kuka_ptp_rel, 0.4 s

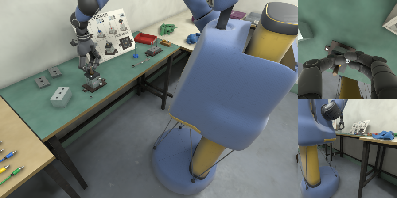R joints 140 -7 -126 101 -38 40 -78, 639 223 893, 1 0 -100, 16 -99 0, 1, tips 0 -15 159, 15 2 156, -15 15 162. Torso joints 443. Base. Camera -19 752 1420, 33 -64 -69, -87 -49 4

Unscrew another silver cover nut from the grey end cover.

PTP_REL {A1 -4.39, A2 3.23, A3 5.80, A4 -0.02, A5 -9.36, A6 -2.42, A7 38.93}
GRIP(12.8)
SET_thumb({thumb_x 0.0, thumb_y -2.7, thumb_z -0.1})
SET_index({index_x 0.0, index_y 11.4, index_z 3.1})
SET_middle({middle_x 0.0, middle_y 1.3, middle_z -1.0})
